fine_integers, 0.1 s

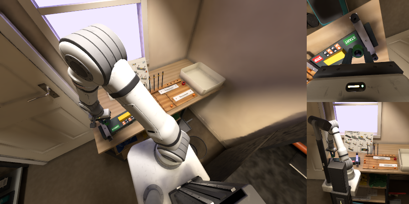R 391 299 137, 0 0 -100, 20 98 0, 33. Base. Head -23 54. Camera -9 122 776, 54 -23 -81, -39 -92 0
39101,29860,13718,3106,31248,-52,3289,0,0,0,-4004,9393

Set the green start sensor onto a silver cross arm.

38966,32088,13597,507,31370,79,12,16,0,0,-3999,9392
